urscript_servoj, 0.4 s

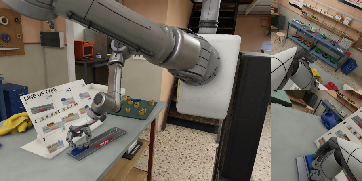R joints 91 18 -124 104 21 -48 121, 542 113 42, 0 1 -100, 87 50 0, 33, tips 15 26 134, 26 75 136, 7 76 136, -11 44 71. L joints 97 72 -51 117 -107 78 -49, 582 102 588, 43 -70 -57, -80 -59 11, 104, tips 9 10 133, 25 -112 135, 6 -113 135, -11 -113 131. Torso joints 837. Base. Camera 59 791 542, 30 -91 -27, -94 -33 4
servoj([1.5893, 0.3082, -2.1629, 1.8211, 0.3685, -0.8388, 2.1086]) # right
rq_move(173) # right
set_thumb([0.015, 0.026, 0.134]) # right
set_index([0.026, 0.075, 0.136]) # right
set_middle([0.007, 0.076, 0.136]) # right
set_ring([-0.011, 0.044, 0.071]) # right
servoj([1.6963, 1.2525, -0.8964, 2.0424, -1.8703, 1.3628, -0.8579]) # left
rq_move(0) # left
set_thumb([0.009, 0.010, 0.133]) # left
set_index([0.025, -0.112, 0.135]) # left
set_middle([0.006, -0.113, 0.135]) # left
set_ring([-0.011, -0.113, 0.131]) # left
set_torso([0.837])
set_base([0.000, 0.000, 0.0000])

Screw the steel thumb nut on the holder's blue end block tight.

rq_move(241) # right
set_thumb([0.016, 0.035, 0.135]) # right
set_index([0.026, 0.065, 0.136]) # right
set_middle([0.007, 0.068, 0.135]) # right
set_base([0.000, 0.000, -0.0002])
